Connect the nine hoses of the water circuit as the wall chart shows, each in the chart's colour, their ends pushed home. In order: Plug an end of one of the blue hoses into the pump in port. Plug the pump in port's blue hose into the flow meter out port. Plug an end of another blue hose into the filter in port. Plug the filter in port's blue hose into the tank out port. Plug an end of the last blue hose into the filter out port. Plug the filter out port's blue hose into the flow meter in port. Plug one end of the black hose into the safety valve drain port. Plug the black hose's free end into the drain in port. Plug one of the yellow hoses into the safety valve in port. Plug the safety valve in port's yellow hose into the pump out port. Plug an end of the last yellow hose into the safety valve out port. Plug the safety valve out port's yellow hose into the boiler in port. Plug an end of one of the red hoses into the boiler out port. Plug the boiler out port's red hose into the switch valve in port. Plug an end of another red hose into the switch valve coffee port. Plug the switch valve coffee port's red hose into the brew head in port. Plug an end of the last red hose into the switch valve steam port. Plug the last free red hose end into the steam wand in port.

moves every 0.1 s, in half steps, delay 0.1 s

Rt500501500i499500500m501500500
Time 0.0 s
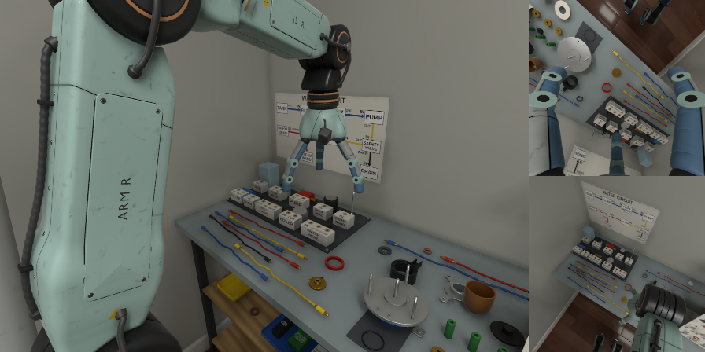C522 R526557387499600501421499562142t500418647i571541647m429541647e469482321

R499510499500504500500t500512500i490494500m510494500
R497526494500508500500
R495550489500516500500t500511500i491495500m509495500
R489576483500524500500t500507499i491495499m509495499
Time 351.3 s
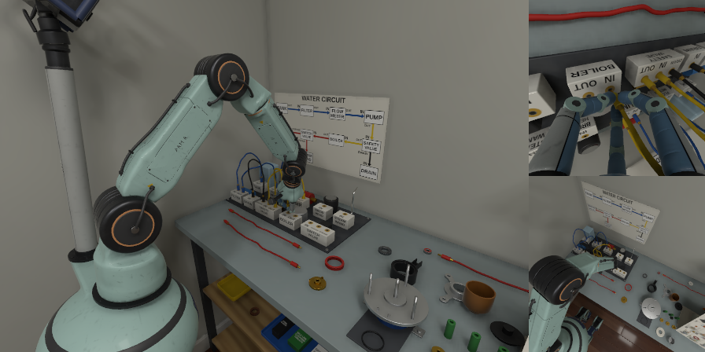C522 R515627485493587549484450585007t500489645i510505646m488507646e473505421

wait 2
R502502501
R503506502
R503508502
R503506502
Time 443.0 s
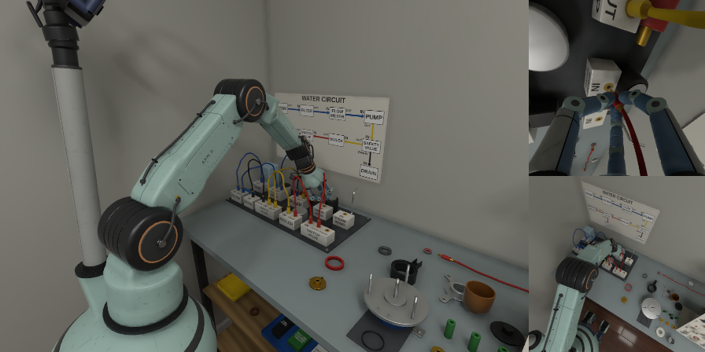C522 R551626496542589519579454541008t500489645i510506646m489506645e483519426

hold
hold
R503502500
R504504498
R504506498
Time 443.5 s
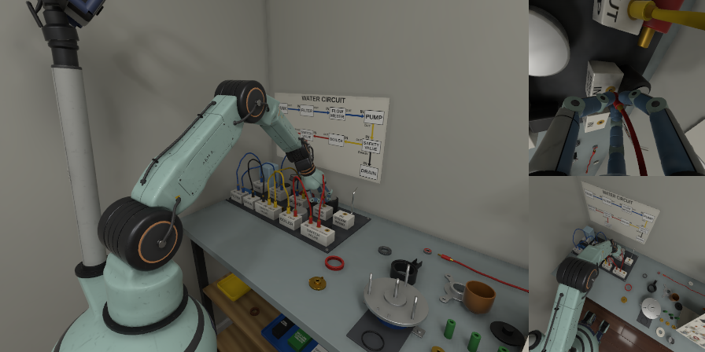C522 R551628496542589520579454540008t500489645i510506646m489506645e483520427

R503506500
R503506500
R503508500
R503510500
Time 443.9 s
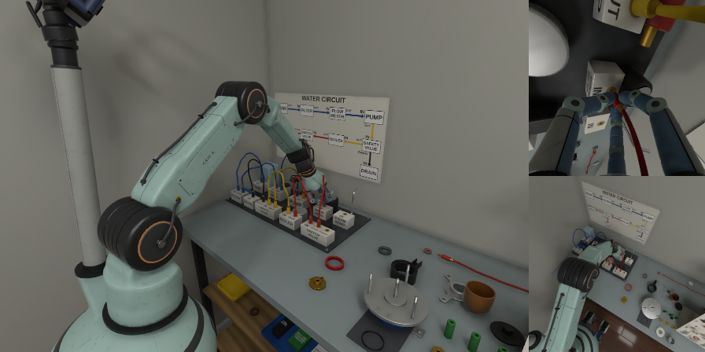C522 R551628496542589520579454540008t500489645i510506646m489506645e484521427

hold
hold
hold
R502514501
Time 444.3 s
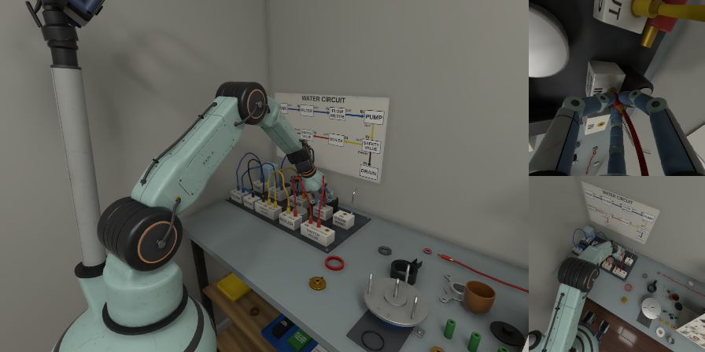C522 R551629496542589520579454540008t500489645i510506646m489506645e484521427

R502520501i472484478m528488480
R503522500
R503524500
hold
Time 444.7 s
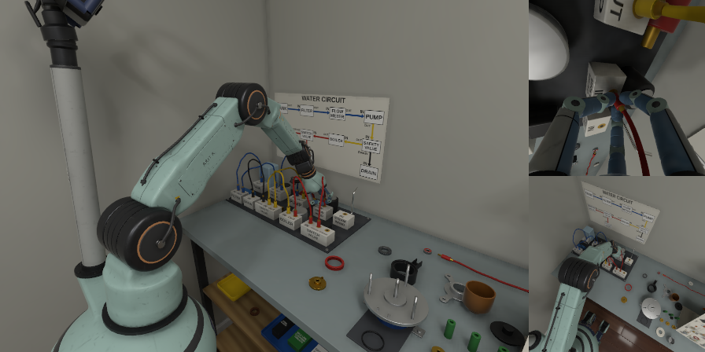C522 R551630496542589520579453540008t500490644i510507646m489507645e484522427

Ri473483479m526484480
R504522501
hold
R503520500
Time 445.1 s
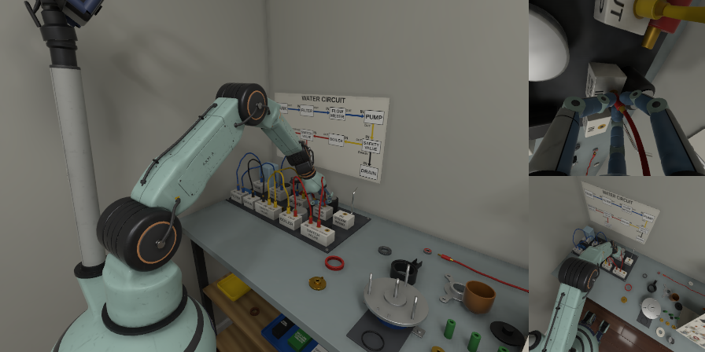C522 R551630496542588520579453539008t500490644i510508646m489507645e484522427

R503510500
R501500498t500514492i479486485m521488486
R501500498t500505497i492495496m508496496
Rt500500499i500501500m500501500
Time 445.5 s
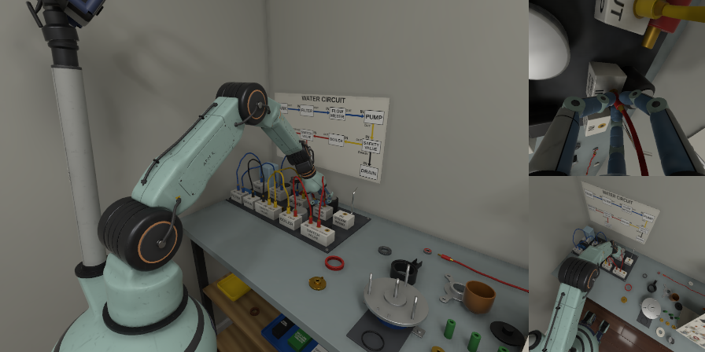C522 R551630496542589520579454540008t500489645i510507646m489506645e484521427

Rt500498499i502502500m498503500
Ri502502500m498502500
hold
R502498501t500499500
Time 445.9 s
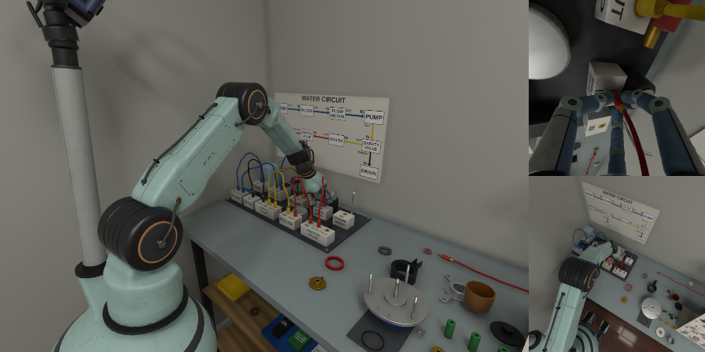C522 R551630496542589519579454540014t500487644i513509647m487508646e484521427

R506494499496502505500
R506488499494500511500
R506480499493500515500
R506474499493500515500
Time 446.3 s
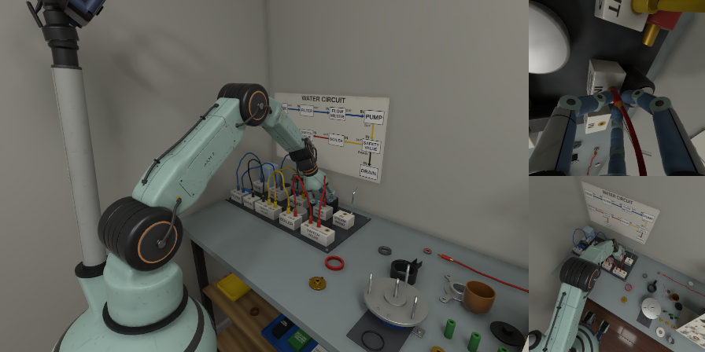C522 R552628496537591517582459541015t500486644i513509647m486509646e485522427

R502480501
Rt500501500
hold
R500498500
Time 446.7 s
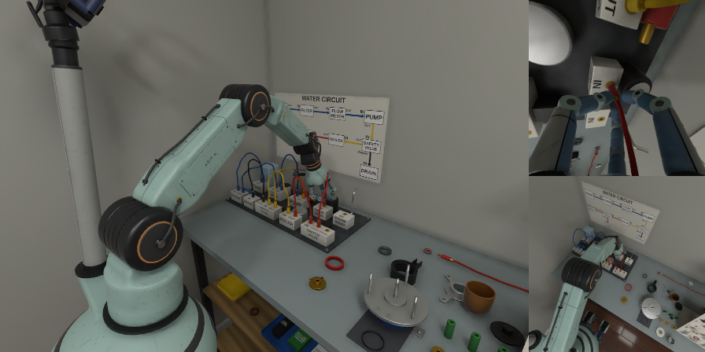C522 R552625496532594515584465542015t500486645i513509647m486509646e486522427

hold
hold
R500498497t500502500
Rt500497502i497496500m502498501
R501498498t500496502
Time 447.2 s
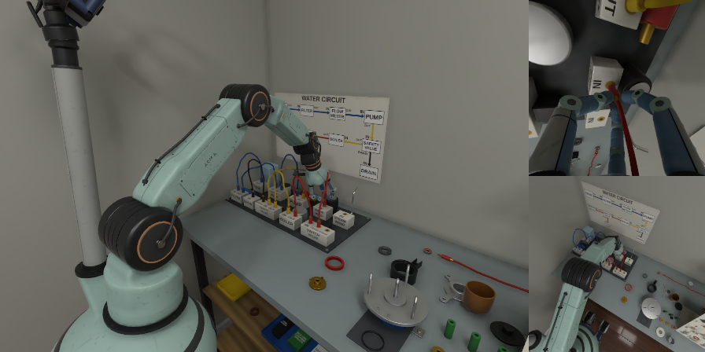C522 R552625496532593515584464542015t500486645i513509647m486509646e485522426

R501498498i496496500m503498501
Ri496497500m504497500
Ri495497500m505497500
Ri495497500m505497500
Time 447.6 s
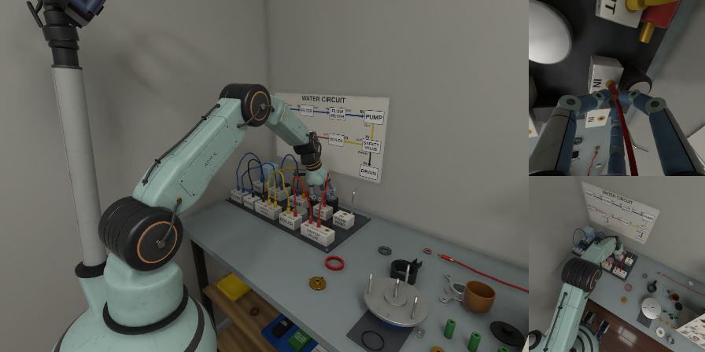C522 R552625495532593515584464542012t500482647i510505647m489507647e486522426

Ri499499500m505497500
Ri500500499m505497500
Rm504498499
Rt500508497i488494494m510494494
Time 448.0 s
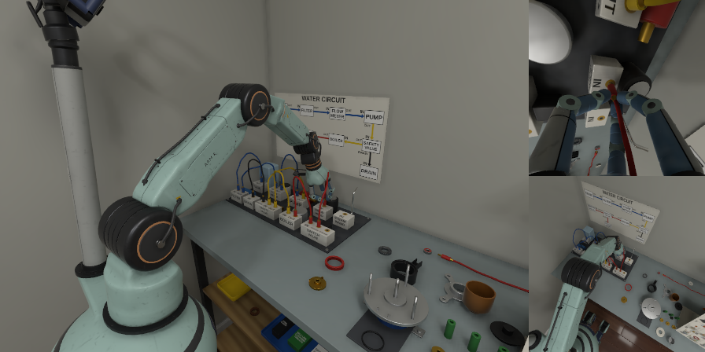C522 R552625495532593515584464542008t500482647i508504648m493504648e486522426

Rt500514494i481489489m516491488
Rt500513494i482490489m515491489
Rt500514493i480489487m518490487
R497504500
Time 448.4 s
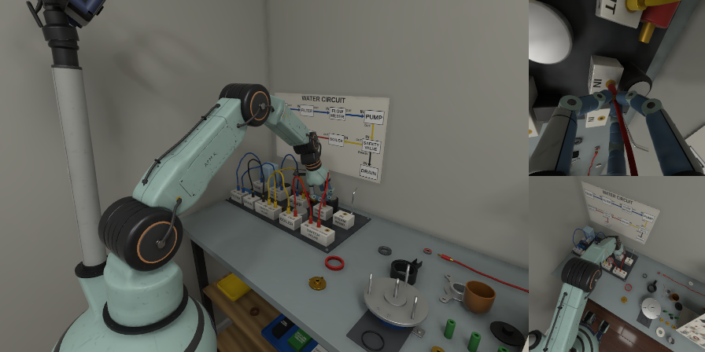C522 R552625495532593515584464542004t500484646i507503647m494502647e486522426

R494508501m518491487
R494514501
R497524500t500514493i478488485m520489485
R500530500t500516492i477487483m522488483
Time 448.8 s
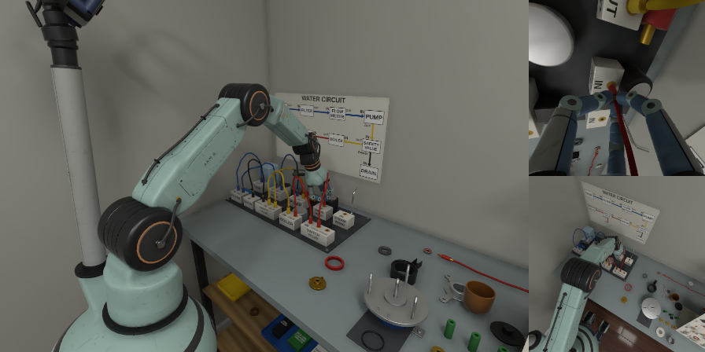C522 R552625495533593515584464541004t500485646i507504647m494503647e485522427

R503534500t500517491i475485481m524486481
R503536500m524486481
Rt500513494i480487486m520488486
Rt500508497i485490491m515491491
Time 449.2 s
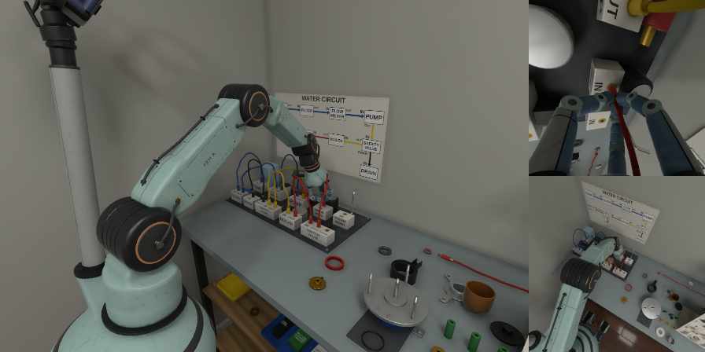C522 R551626496533593516583463541003t500487645i505505646m494504646e485522427

Rt500505498i489492494m511493493
Rt500506498i488491493m512492493
R500520497t500506497i486489492m513491491
R500510497t500507497i485488491m515490491
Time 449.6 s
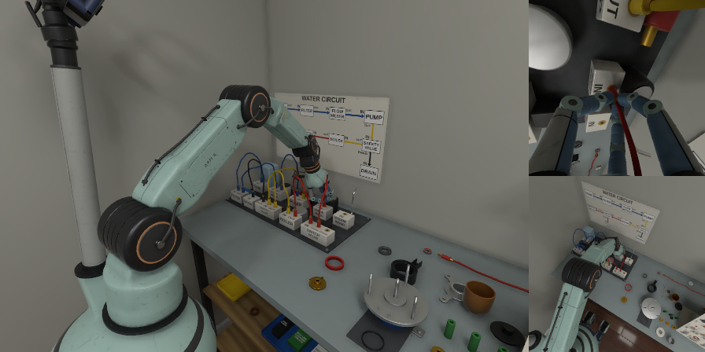C522 R552627496533593516583463541004t500487645i506506647m494506647e486523427

R500502497t500508496i484488490m516489490
R501500498t500509496i483487489m517488489
R504504498t500510495i482487487m518488487
R504512498t500511495i481487487
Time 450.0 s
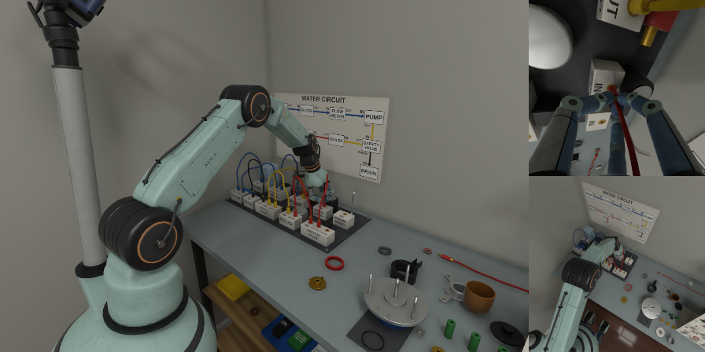C522 R552627496532593515584464542004t500487645i506505647m494505647e486523427

R501520498t500512494i480487486m520488486
R501528498i479486485m520487485
R501534498t500513493i478485484m521487484
Rt500514493i477485483m522486483
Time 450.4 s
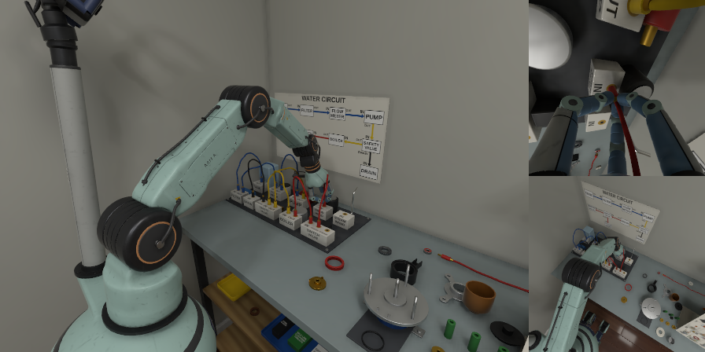C522 R552627496533593516584464541003t500487645i506506647m494505647e486523427

Rt500514493i477484482m523485482
R502532497t500514492i476483481m524484481
hold
R502534497
R502538497
R502542497
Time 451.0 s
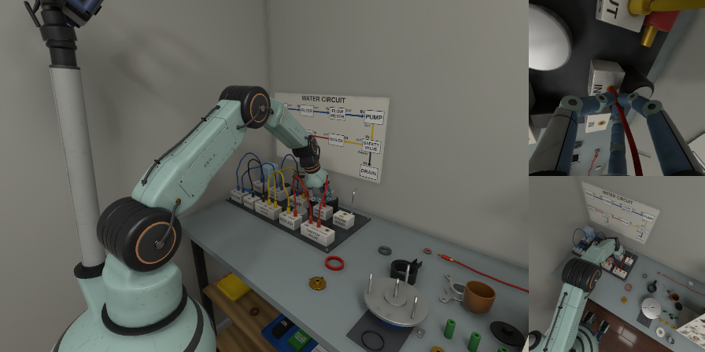C522 R552628496533593516583463541003t500488644i505507646m494506647e486524427

R502542497
R502538497
R502518497
R502502497t500513494
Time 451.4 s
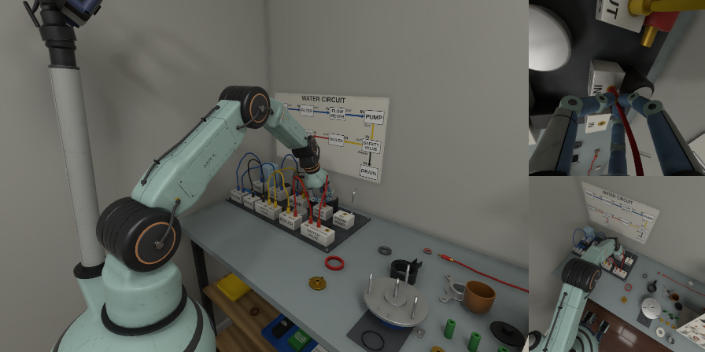C522 R552628496533593516583463541003t500489643i505507646m494506647e486524427

R502500497t500508497i485488489m515489489
Rt500499501i501498497m500498497
Rt500493502i511504500m490505500
Rt500493502i512505500m488505500
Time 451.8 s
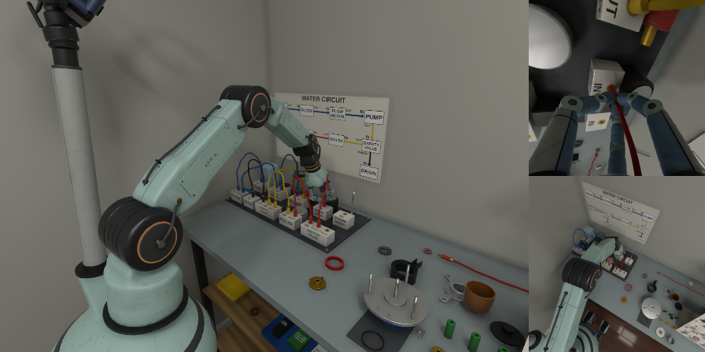C522 R552627496532593515584464542004t500487645i506506646m494505647e486523427

Rt500493502i512504500m487505500
Rt500497501i506502501m494503501
Ri501501500m498501500
R496498499t500501500
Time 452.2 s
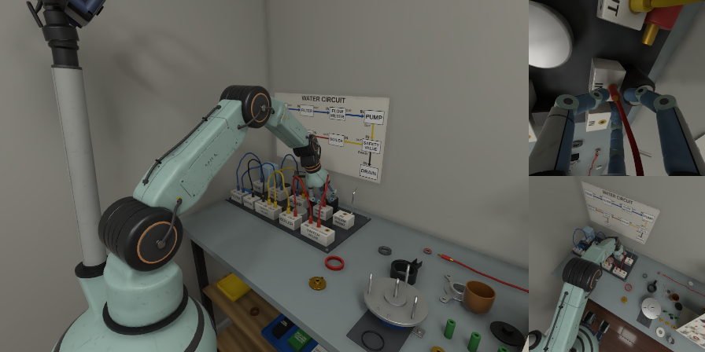C522 R552627495532593515584465542026t500479647i519510646m482510646e486523427

R476492489i498500500m501499500
R458484483
R454480495
R463482509
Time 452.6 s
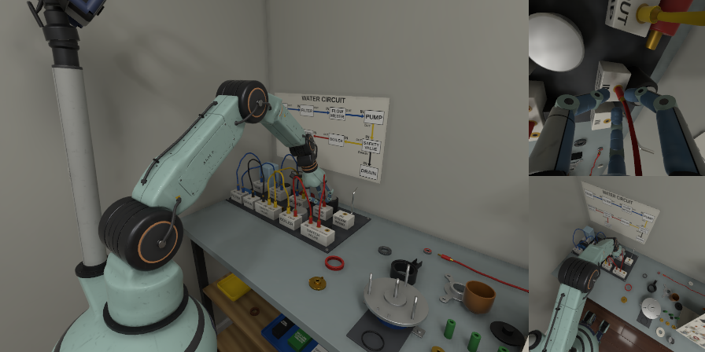C522 R547626494532593515584464542024t500480647i517510646m482510647e483519425

R481490511
R495500504
hold
hold
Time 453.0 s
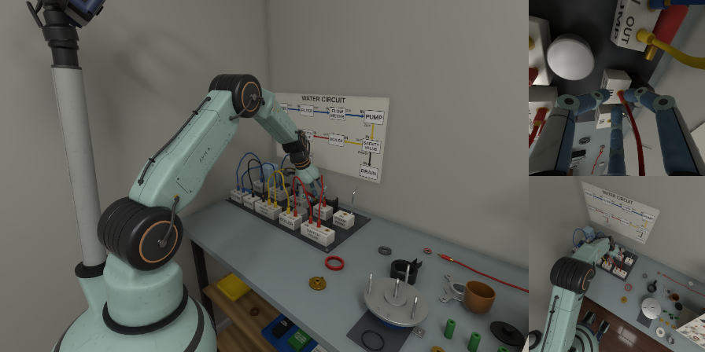C522 R542623495532593515584464542024t500480647i517510646m483510647e480516425

R498492496502510504500
R495482491504524508500
R493468487507544510500
R491458483510562513500
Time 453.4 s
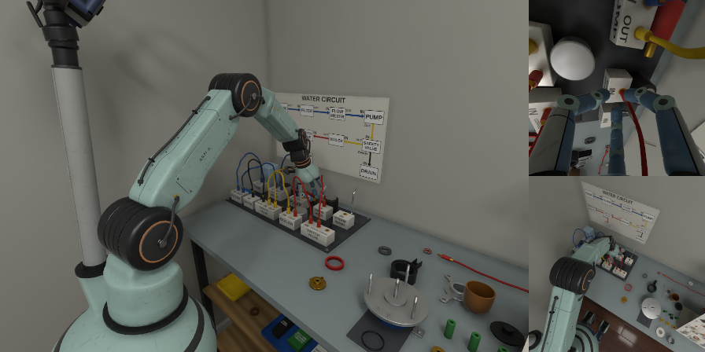C522 R542621494531594514588466534024t500480647i517510646m483510647e480515425

R488454483511568516500
R487452487511570516500
R487444490509564515500
R488438496507554513500
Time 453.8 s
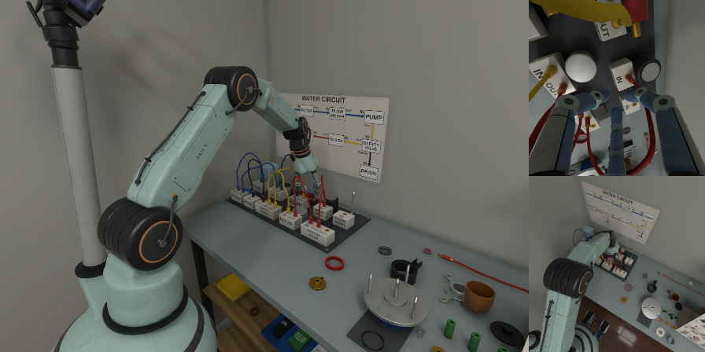C522 R539612491525596507596476486024t500480647i517510646m483510647e478511422

R488434506506544512500
R489438514505534509500
R487434513505522509500
R484430501505514506500
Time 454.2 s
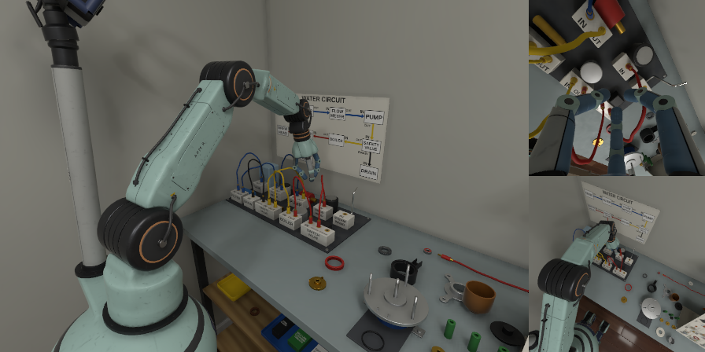C522 R536598491519598505587486453024t500480647i517510646m483510647e477509420

R481426483506506505500
R472428464505500506500
R462448441498496509500
R453470423494496511500
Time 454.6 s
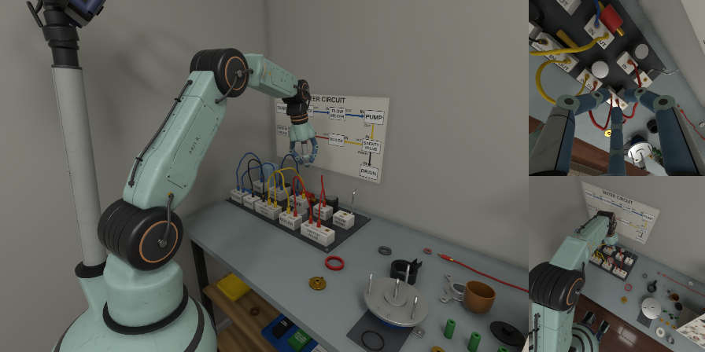C522 R532582488515599508585492447024t500480647i517510646m483510647e473501414

R452486412492498514500
R455494405489500517500t500501500i500499500m501500500
R479498403491506515500t500505498i495497498m506497498
R505498408494512511500t500501500i500499500m501500500
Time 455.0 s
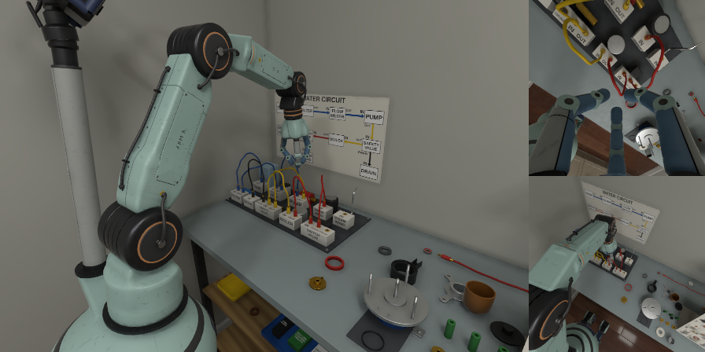C522 R522578470505600503586497449024t500480647i517510646m483510647e466491402

R521498430497512508500i500500501
R523498454498510503500i501501501
R514500478
hold
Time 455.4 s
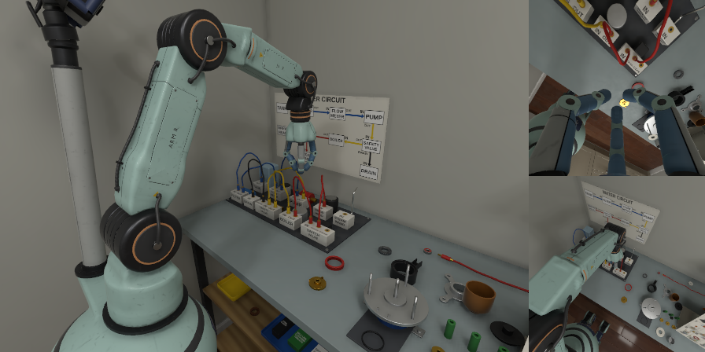C522 R524577455500600501582501442021t500482647i516509647m484509646e465488395

R500500500
hold
hold
B500498500
B500495500
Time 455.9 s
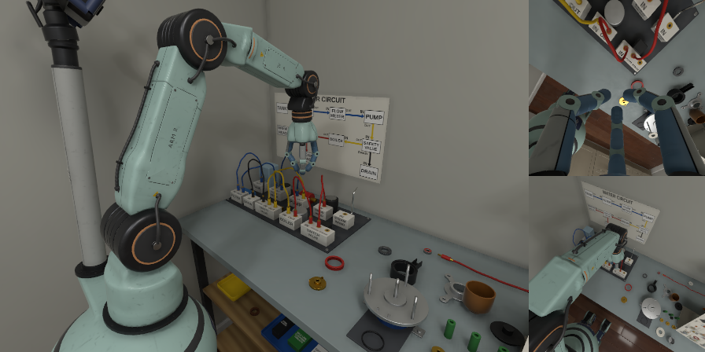C522 R525577454500600500581500442021t500482647i516510647m484509646e465488395

B500492500
B500488500
B500484500
B500481500
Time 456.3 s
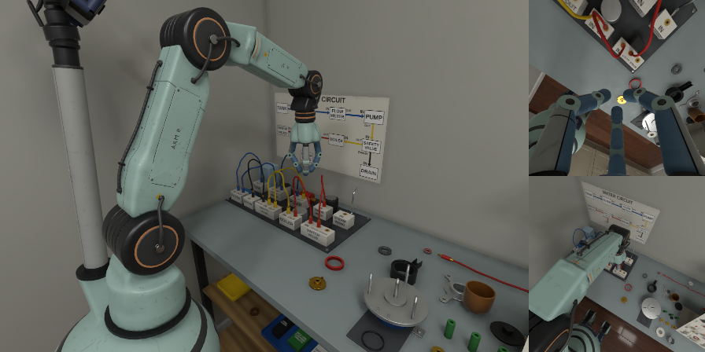C522 R527577451500600500581500442021t500482647i516510647m484509646e468488392

B500478500
B500475500
B500472500
B500470500
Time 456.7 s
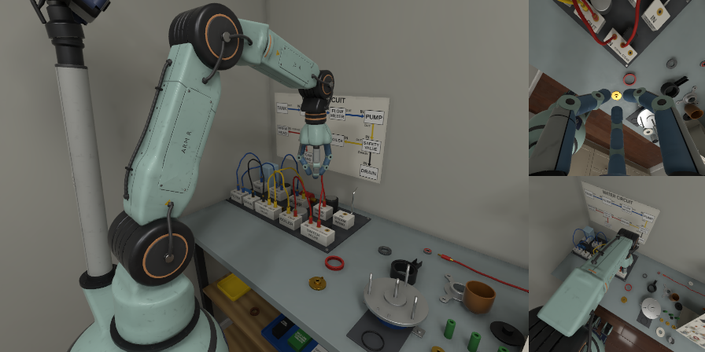C522 R534577444500600500581500442021t500482647i516510647m484509646e474488385

B500468500
B500466499
B500464499
B500463500
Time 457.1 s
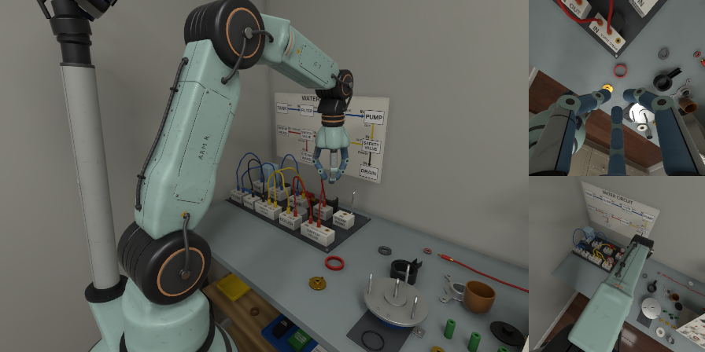C522 R544577433500600500581500442021t500482647i516510647m484509646e483488375

B501462500
B501461500
B500461500
B500462500
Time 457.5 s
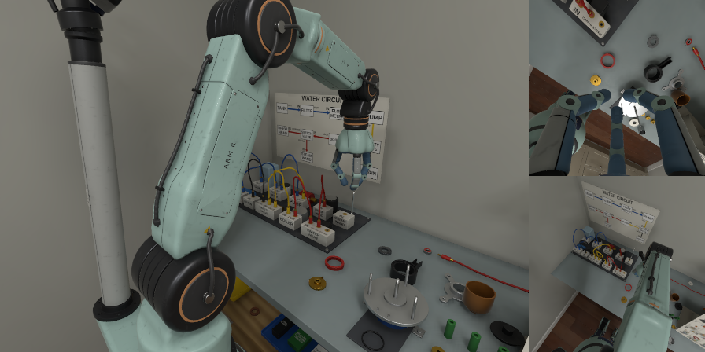C522 R556577421500600500581500442021t500482647i516510647m484509646e495488363

B500462500
B500462500
B500463500
B500464499
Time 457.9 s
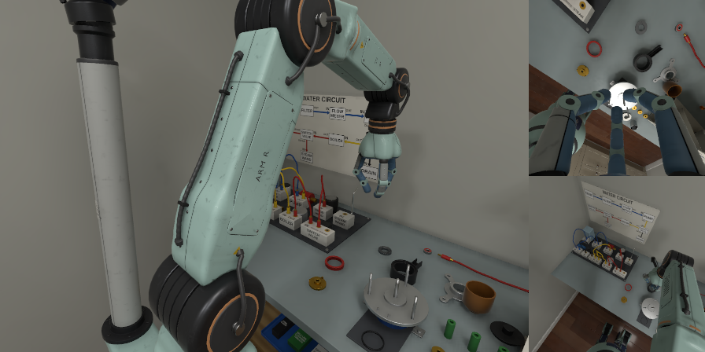C522 R567577408500600500581500442021t500482647i516510647m484509646e506488351

B500466499
B500469500
B500472500
B500473500
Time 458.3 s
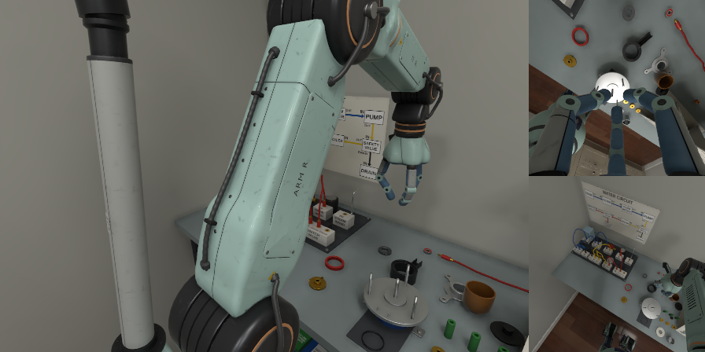C522 R577577397500600501581500441021t500482647i516510647m484509646e516488340

B500476500
B500479500
B500482500
B500485500
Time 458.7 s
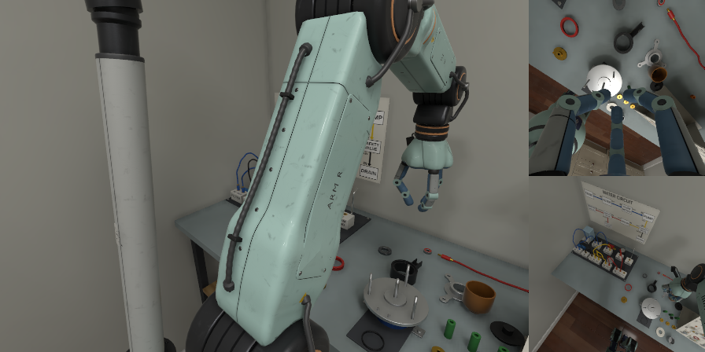C522 R584577390500600501581500441021t500482647i516510647m484509646e523488332

B500489500
B500493500
B500496500
hold
